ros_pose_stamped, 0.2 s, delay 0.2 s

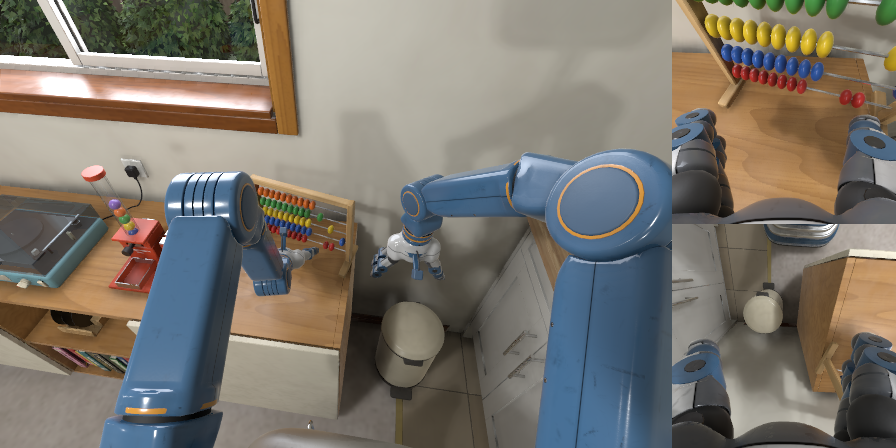R 509 -86 995, 0 0 -100, 0 100 0, 115, tips 0 -72 116, 15 70 117, -15 70 117. L 611 228 877, 81 10 -58, 13 -99 1, 115, tips 0 72 116, 15 -71 117, -15 -71 117. Camera 60 12 1600, 68 10 -73, 14 -99 0
right_pose: {position: {x: 0.5093, y: -0.0865, z: 0.9954}, orientation: {x: 0.000, y: -1.000, z: 0.000, w: 0.000}}
right_gripper: {position: 0.1146}
right_thumb: {thumb_x: 0.0000, thumb_y: -0.0716, thumb_z: 0.1158}
right_index: {index_x: 0.0153, index_y: 0.0704, index_z: 0.1174}
right_middle: {middle_x: -0.0153, middle_y: 0.0704, middle_z: 0.1174}
left_pose: {position: {x: 0.6108, y: 0.2278, z: 0.8774}, orientation: {x: -0.886, y: -0.059, z: -0.460, w: 0.027}}
left_gripper: {position: 0.1146}
left_thumb: {thumb_x: 0.0000, thumb_y: 0.0718, thumb_z: 0.1156}
left_index: {index_x: 0.0152, index_y: -0.0706, index_z: 0.1173}
left_middle: {middle_x: -0.0152, middle_y: -0.0706, middle_z: 0.1173}

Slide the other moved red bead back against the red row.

right_pose: {position: {x: 0.5093, y: -0.0865, z: 0.9951}, orientation: {x: 0.000, y: -1.000, z: 0.000, w: 0.000}}
left_pose: {position: {x: 0.6481, y: 0.2243, z: 0.8410}, orientation: {x: -0.886, y: -0.059, z: -0.460, w: 0.028}}
left_thumb: {thumb_x: 0.0000, thumb_y: 0.0720, thumb_z: 0.1156}
